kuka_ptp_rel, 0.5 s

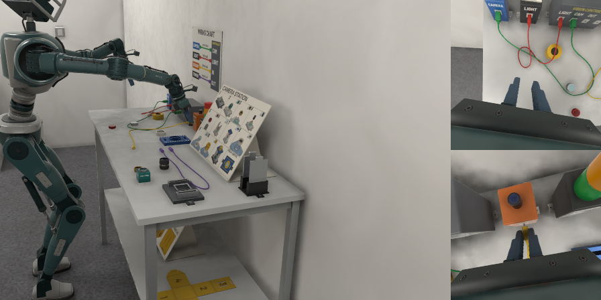R joints 88 27 -107 58 83 -52 36, 684 -221 57, 43 1 -90, 2 -100 -1, 12. L joints 70 43 -60 113 66 -98 51, 486 165 174, 34 -7 -94, -18 -98 1, 26. Torso joints 415. Base. Camera 68 -2061 572, 38 87 -32, 92 -39 4

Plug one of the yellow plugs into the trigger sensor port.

R: PTP_REL {A1 -1.16, A2 -2.59, A3 1.32, A4 -5.73, A5 1.74, A6 -0.28, A7 -3.86}
R: GRIP(0.0)
L: PTP_REL {A1 -0.01, A2 -0.13, A3 -0.07, A4 -0.35, A5 -0.04, A6 0.08, A7 -0.19}
SET_base({forward -0.3, left 0.0, turn_left -0.04})
